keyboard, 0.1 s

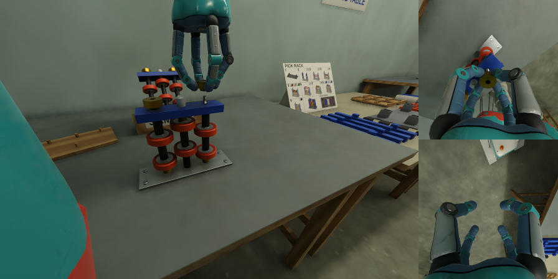R 399 -3 -89, 0 100 0, 42 0 91, 57, tips 0 -35 123, 35 0 123, 0 35 123, -35 0 123. L -8 36 261, 3 100 -2, 93 -2 38, 22, tips 0 17 123, 18 0 123, 0 -19 122, -18 0 123. Base. Head 44 30. Camera 215, 0 50 87, 100 0 0

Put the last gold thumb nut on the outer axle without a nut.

L> f3 x15
